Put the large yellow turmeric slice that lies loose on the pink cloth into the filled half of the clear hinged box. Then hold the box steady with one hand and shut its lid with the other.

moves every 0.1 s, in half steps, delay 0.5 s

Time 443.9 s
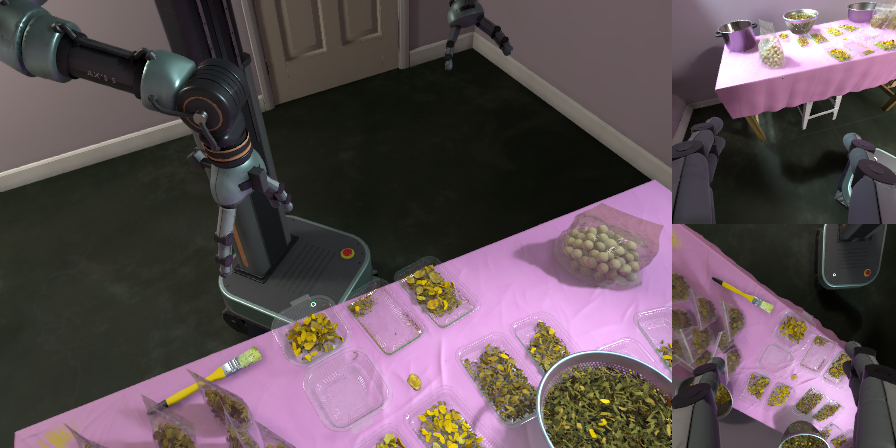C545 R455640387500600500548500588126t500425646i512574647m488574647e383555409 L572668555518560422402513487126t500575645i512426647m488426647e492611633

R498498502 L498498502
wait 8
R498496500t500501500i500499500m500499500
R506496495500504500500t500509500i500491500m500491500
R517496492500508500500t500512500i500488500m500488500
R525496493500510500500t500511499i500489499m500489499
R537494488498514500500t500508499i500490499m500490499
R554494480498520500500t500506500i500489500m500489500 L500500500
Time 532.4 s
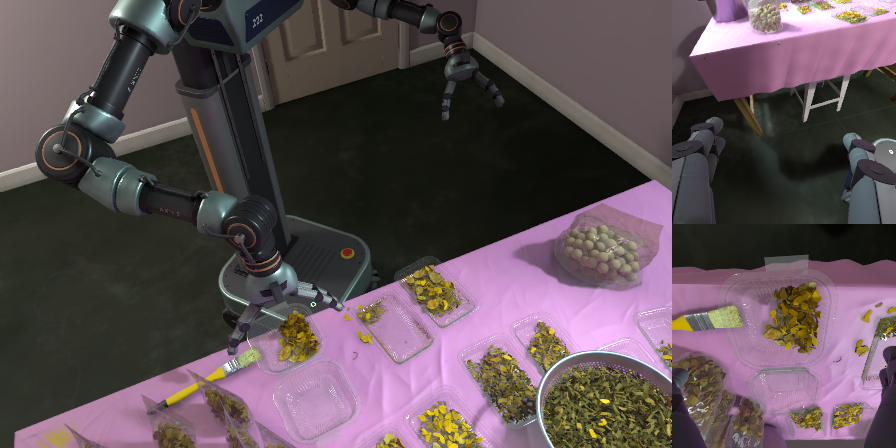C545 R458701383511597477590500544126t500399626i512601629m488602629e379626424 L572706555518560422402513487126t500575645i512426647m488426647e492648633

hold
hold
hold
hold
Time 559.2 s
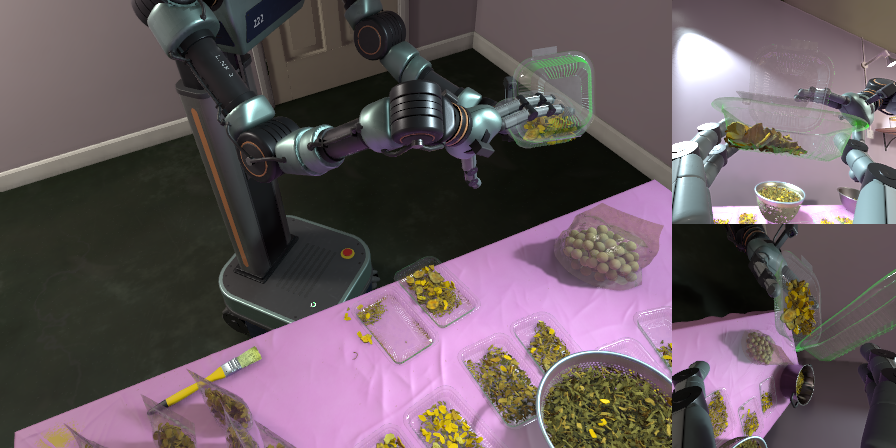C545 R559635424571559539561421507126t500412638i512586639m488587639e457639437 L575643447514447416401492488105t500564645i512440647m488445647e511643545

R501534532
R500534520
R499530510
R499528506
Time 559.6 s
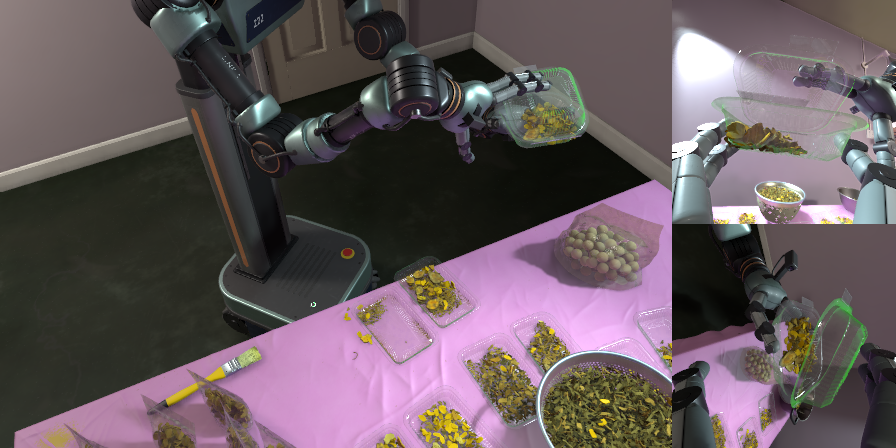C545 R559637441571559539561421507126t500412638i512586639m488587639e459646449 L575643448514447416401492488105t500564645i512440647m488445647e511643545

R499532506m500497502
R497534506m500494503
R497536506i500494503m500490505 Lt500491502i500511502m500508502
R496536504i500491505m500486508
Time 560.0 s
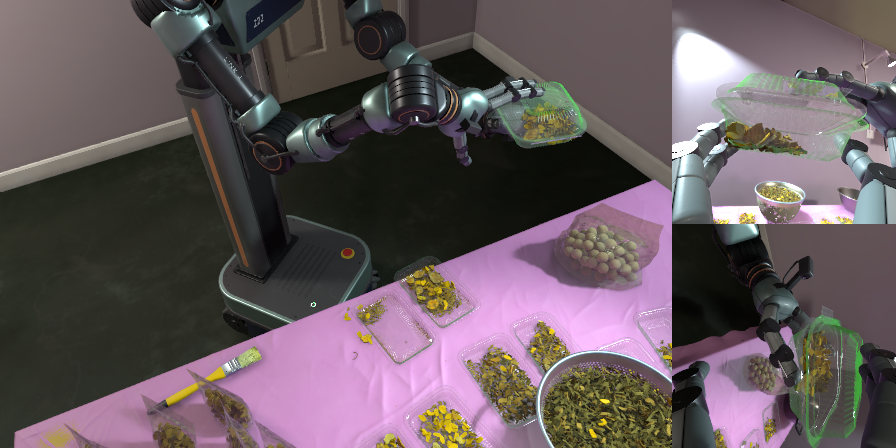C545 R560644447571558539561421507126t500412638i512586639m488588638e457650457 L575644448514447416401492488105t500564645i512439647m488445647e511643545

R496536502i500488507m500482511
R496532502i500486508m500480512 Lt500490501i500510501m500507500
Ri500484509m500476513
Ri500483509m500474514
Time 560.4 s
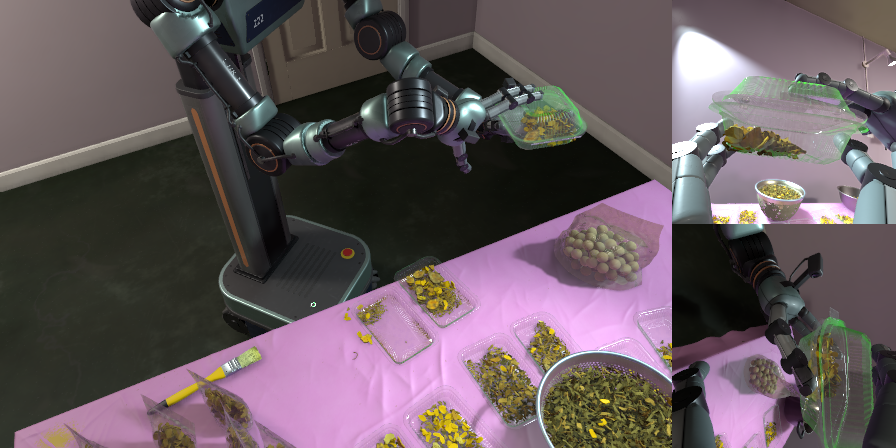C545 R560649448573557539559420507126t500412638i512594635m488596633e455652459 L575645448514448416401492488105t500564645i512438646m488444646e511643545

Ri500481510m500471515
Ri500480510m500469515
Ri500479511m500467516
Ri500478511m500465516
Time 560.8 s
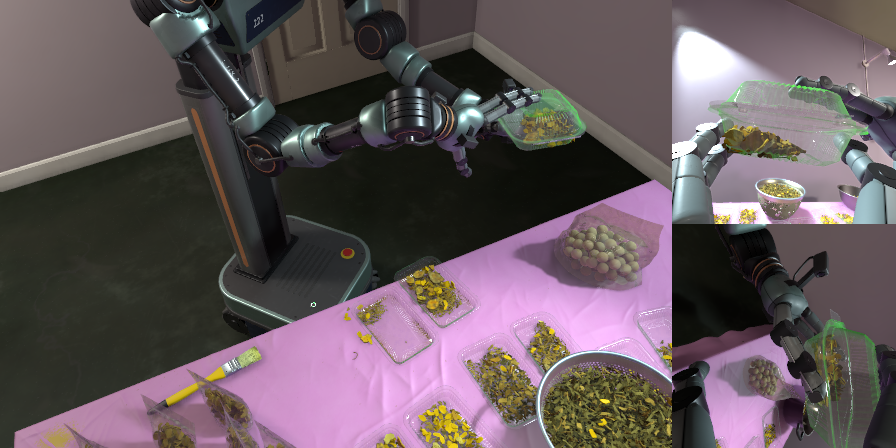C545 R560651449574555539557418507126t500412638i512594634m488598631e453654460 L575645448514448416401492488105t500563645i512438646m488444647e511643545

R494526499i500477511m500463516
Rm500462516
Ri500478510m500461516
Ri500478510m500460516
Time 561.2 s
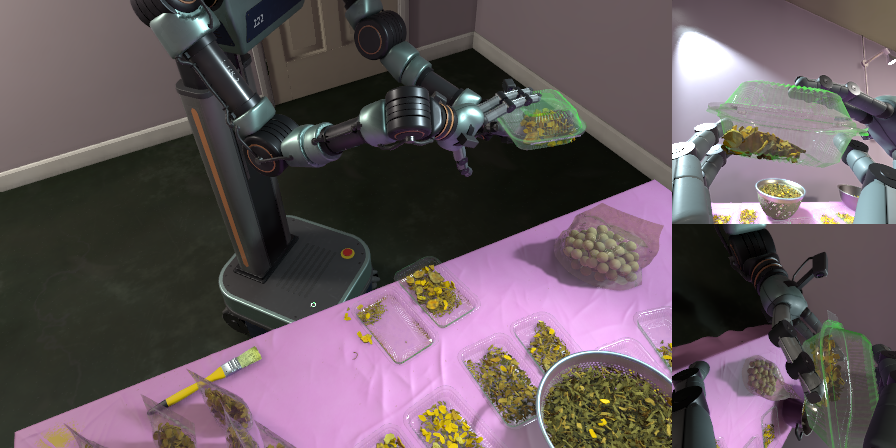C545 R560651449574555539557418508126t500412638i512592635m488596632e453654460 L575645448514448416401492488106t500563645i512438646m488444647e511643545

Ri500478509m500459515
Rm500459515
Rm500458515
Ri500480508m500457514
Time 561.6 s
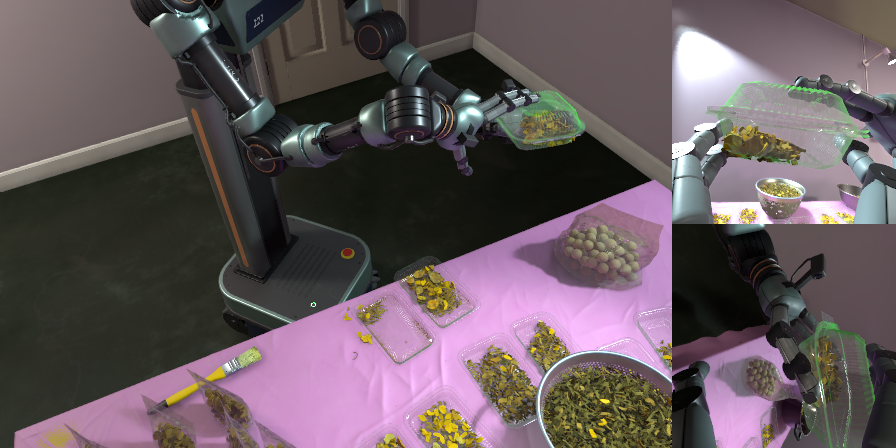C545 R560651449574554539556418508126t500412638i512588638m488593635e453654460 L574646448514448416401492488106t500564645i512438645m488444647e511643545

Rm500457514
Rm500456514
Rm500456514
Ri500482507m500455514
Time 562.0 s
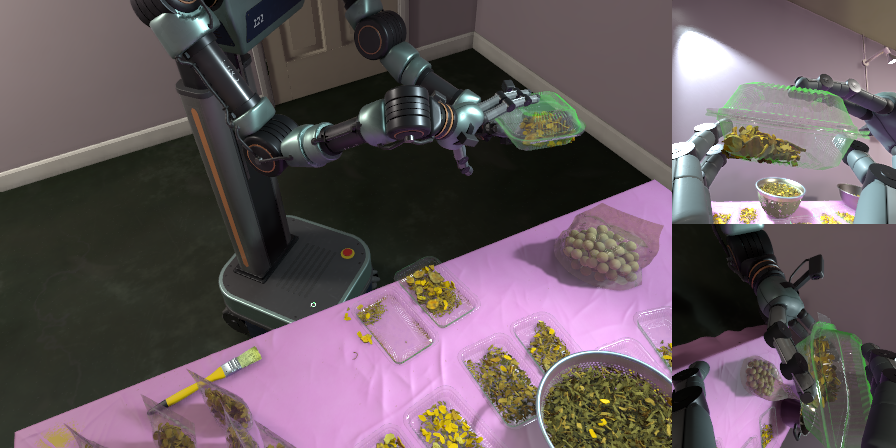C545 R560650449574554539556417508126t500412638i512585639m488591636e453654460 L574646448514448416401492488106t500564645i512438645m488444647e511643545

R494532497m500454514
R494528497i500483507m500454514
R494510499m500453514
R492490503i500484507
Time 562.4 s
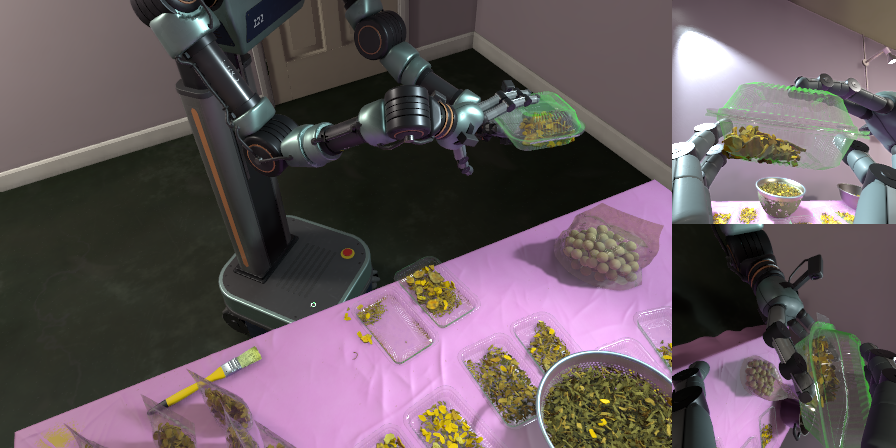C545 R560650449575554539556417508126t500412638i512585640m488590637e453654460 L574646448514448416401492488106t500564645i512438645m488444647e511643545

R493470507i500487505
R495458507501502514500i500492503
R500454502498504518500i500502499m500465507
R506460495492508521500i500513495m500475505
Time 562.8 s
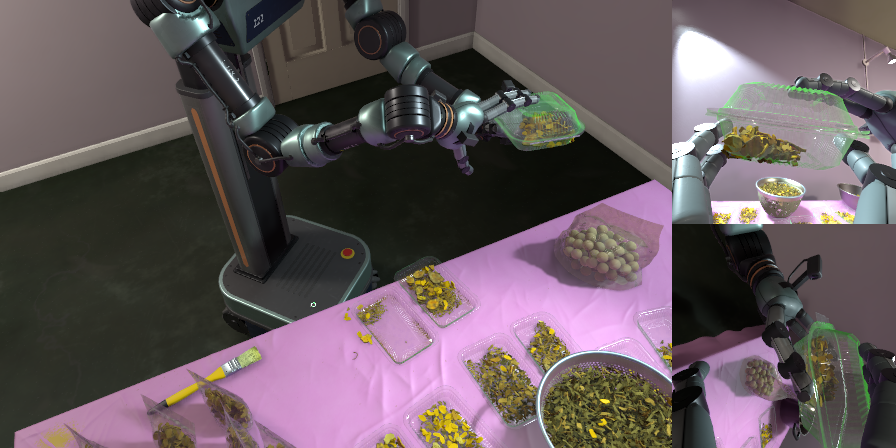C545 R560650449575554539556417508126t500412638i512583641m488588638e453654460 L574646448514448416401492488106t500564645i512438645m488444647e511643545

R513468487487512526500i500514494m500485502
R516472482483514530500i500511495m500495501
R520476482481514530500m500503499
R524478483481512528500m500511498
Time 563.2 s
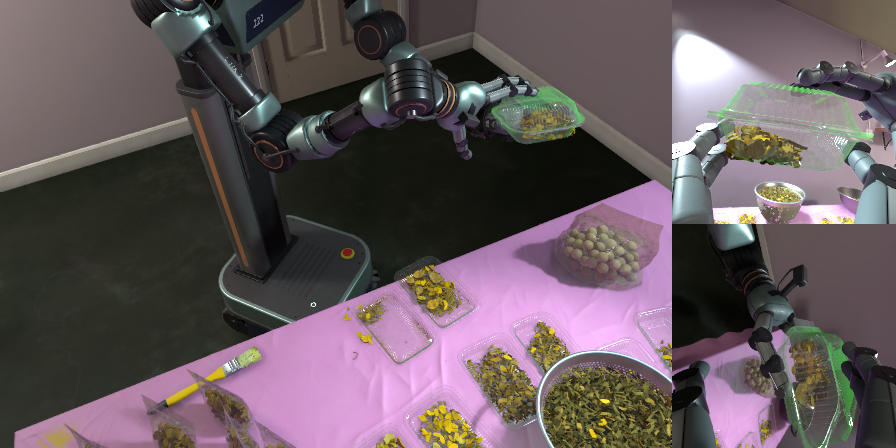C545 R560641450572558538560420507126t500412638i512570646m488568647e458651459 L574643448513447417401493489106t500566644i512440646m488446647e511643545

R531482487481512528500m500516496
R533484488481510528500m500522493
R533488490481510528500m500519492
R533490492479510528500m500513494
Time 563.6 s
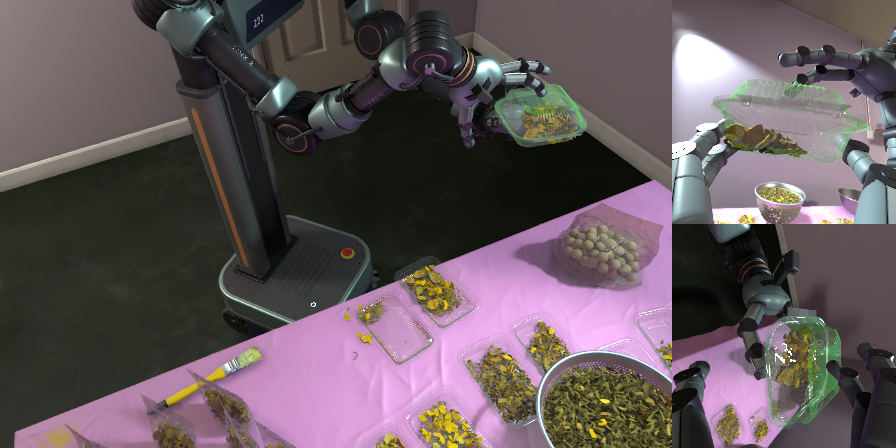C545 R563634446563574526574434509126t500412638i512585640m488556649e469642461 L575643448514447417401492489105t500564645i512439646m488445647e511643545

R526496495479508526500m500507496
R520500496479506526500
R512506499479506526500
R506510501479504526500
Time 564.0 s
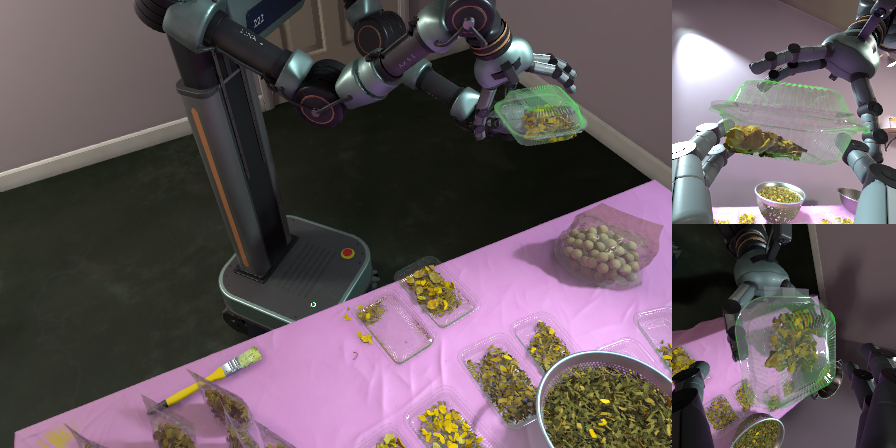C545 R569632442547588510587452511126t500412638i512586640m488576644e482629463 L575643448514447416401492488105t500564645i512439646m488445647e511643545

R504518502479504526500
R502520502478502524500
R498522502484500520500
R496520502490500515500
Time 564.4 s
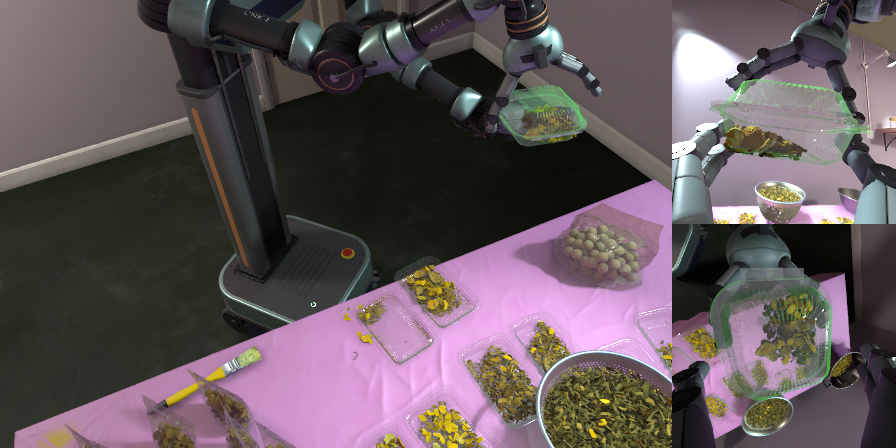C545 R575632441527596494596474511126t500412638i512586640m488586639e490614466 L575643448514447416401492488105t500564645i512439646m488445647e511643545

R494512501
R492502501498500502500
hold
hold
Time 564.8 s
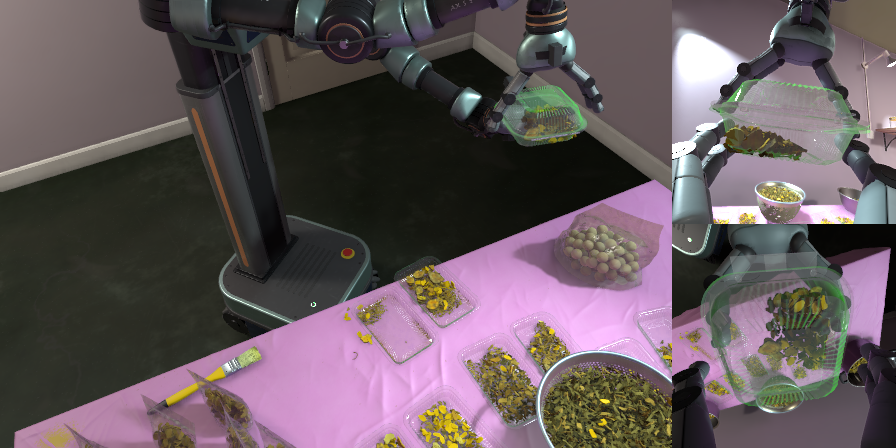C545 R576637440508597478599495512126t500412638i512586640m488586639e495601469 L575643448514447416401492488105t500564645i512439646m488445647e511643545

hold
R494498503
hold
hold
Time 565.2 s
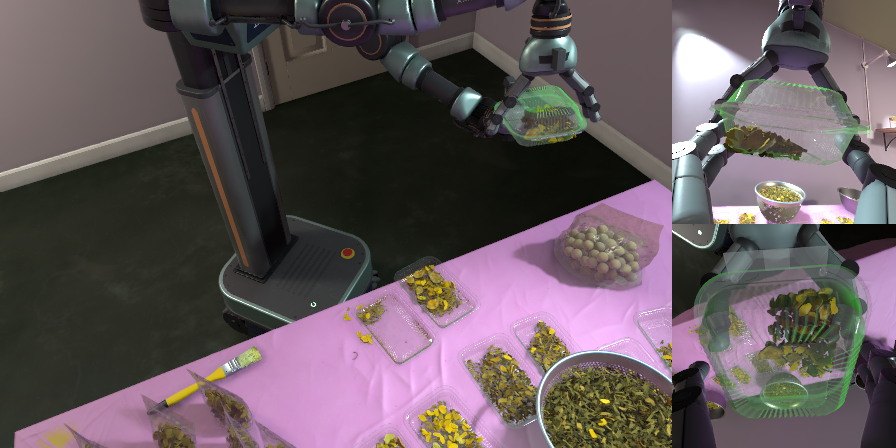C545 R576639440502597475599501512126t500412638i512586640m488586639e496593469 L575643448514447416401492488105t500564645i512439646m488445647e511643545

Rt500507505i500494504m500495504
hold
Rt500508505i500494504m500494504
Rt500507504i500493504m500493504
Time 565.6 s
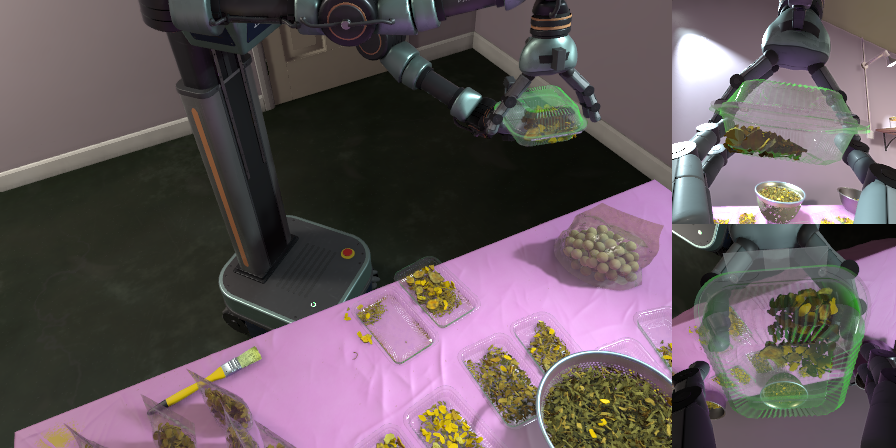C545 R576639440502597475599501512126t500412638i512586640m488586639e496593469 L575643448514447416401492488105t500564645i512439646m488445647e511643545

Rt500506503i500493504m500493504
Ri500493503m500493503
Rt500498498i500499500m500496501
Rt500502500i500495502m500496501
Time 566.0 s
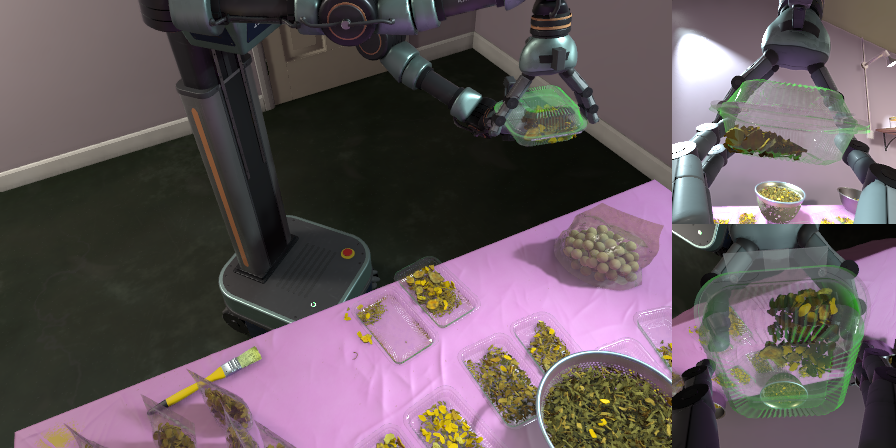C545 R576639440503597475599500512126t500418642i512581643m488583642e496593469 L575643448514447416401492488105t500564645i512439646m488445647e511643545

Rt500508503i500493503m500495502
Rt500511504i500490504m500493503
Rm500493503
Rt500511504i500489504m500491504
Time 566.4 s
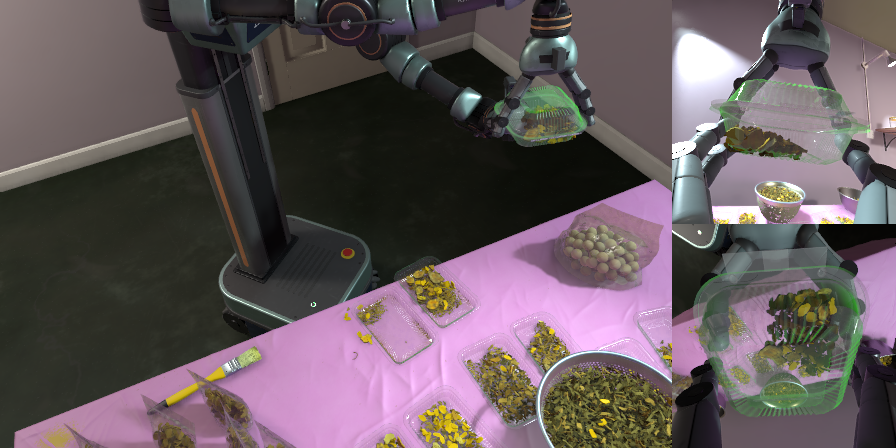C545 R576639440503597475599500512126t500423645i512577645m488576646e496593469 L575643448514447416401492489105t500565645i512439646m488446647e511643545

hold
hold
hold
hold
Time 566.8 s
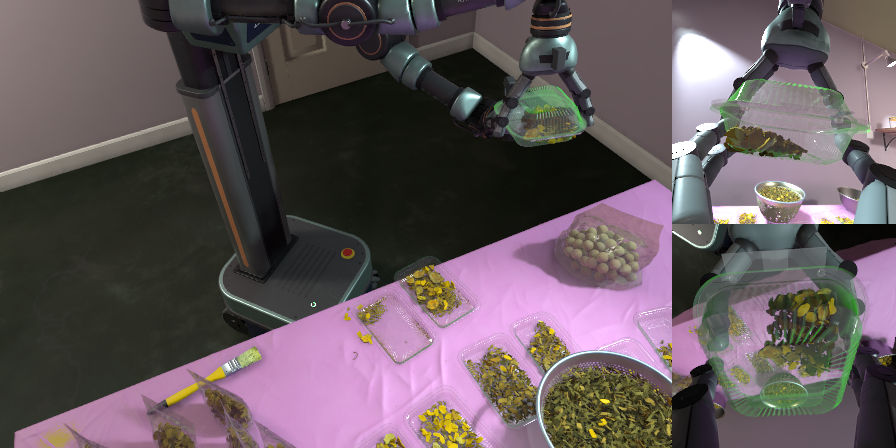C545 R576639440503597475599500512126t500425645i512576646m488575646e496593469 L575643448514447416401492489105t500565645i512439646m488446647e511643545

hold
hold
hold
hold
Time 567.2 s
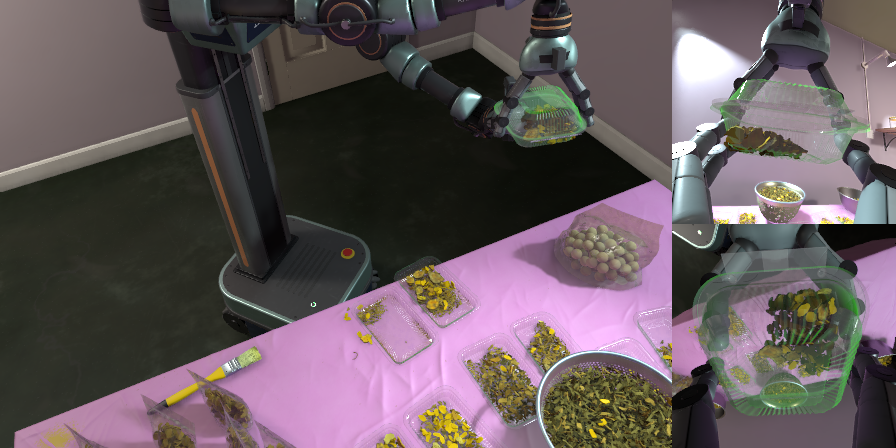C545 R576639440503597475599500512126t500425645i512575646m488575646e496593469 L575643448514447416401492489105t500565645i512439646m488446647e511643545

hold
hold
Lt500488502i500508501
hold
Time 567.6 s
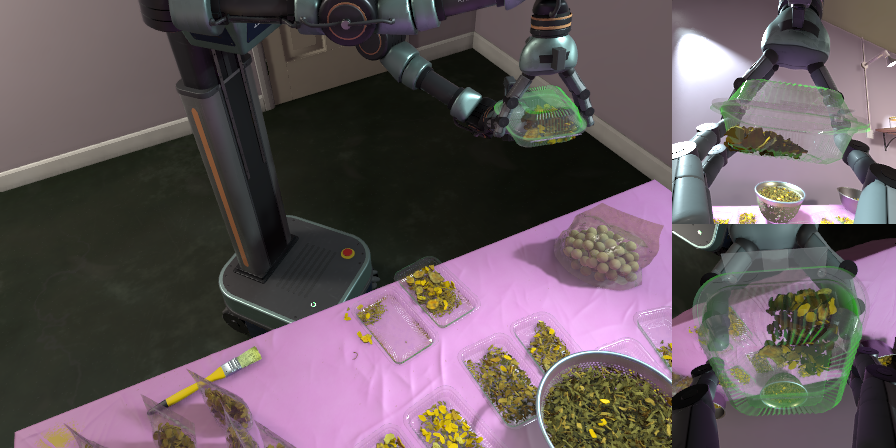C545 R576639440503597475599500512126t500425645i512575646m488575646e496593469 L575643448514447416401492489105t500565645i512439646m488446647e511643545

hold
hold
hold
hold
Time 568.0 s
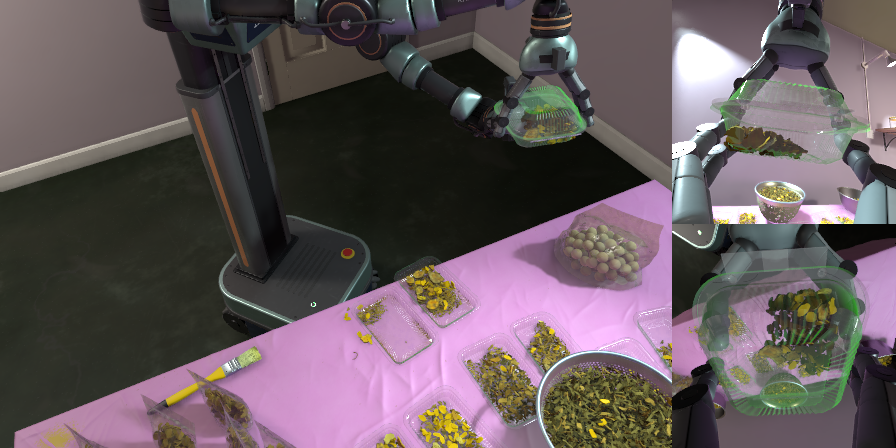C545 R576639440503597475599500512126t500425645i512575646m488575646e496593469 L575643448514447416401492489105t500565645i512439646m488446647e511643545

hold
hold
hold
Rt500511504i500490503m500492502 Lt500490502i500506501m500505501
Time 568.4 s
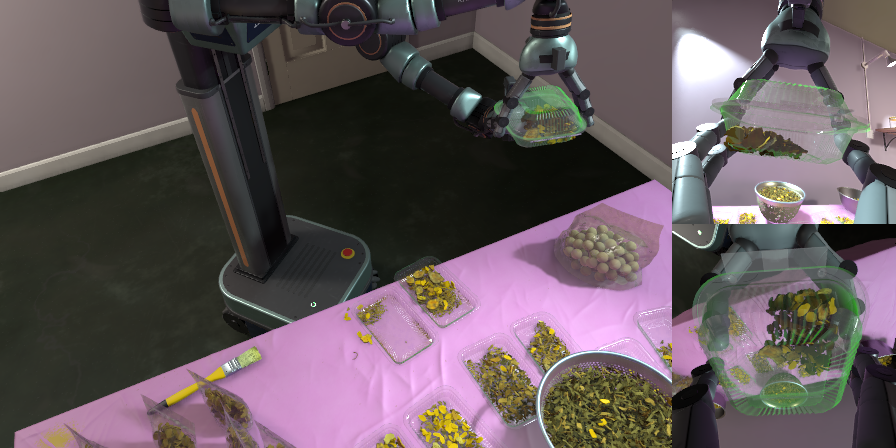C545 R576639440503597475599500512126t500425645i512575646m488575646e496593469 L575643448514447416401492489105t500565645i512439646m488446647e511643545

Lt500496501i500503500m500502500
Lt500501500i500499500m500499500
Lt500502500i500498500m500498500
Lt500502500i500497500m500497500
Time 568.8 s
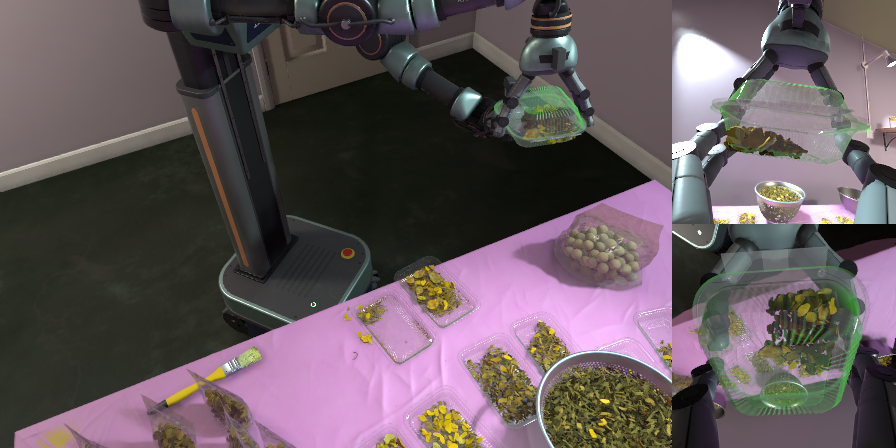C545 R576639440503597475599500512126t500425645i512575646m488575646e496593469 L575643448514447416401492489105t500565645i512439646m488446647e511643545

Lt500503500i500496500m500496500
Lt500507500i500493500m500487500
Lm500489500
Li500497501
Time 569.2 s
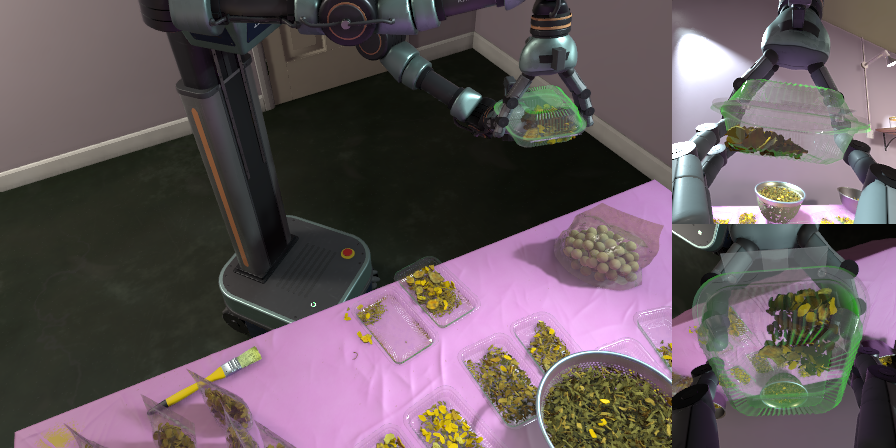C545 R576639440502597475599501512126t500425645i512575646m488574646e496593469 L575643448514447416401492489108t500566644i512438646m488445647e511643545

Lt500501501i500500501
Lt500499501
L495506513t500498501
L493518525t500497500
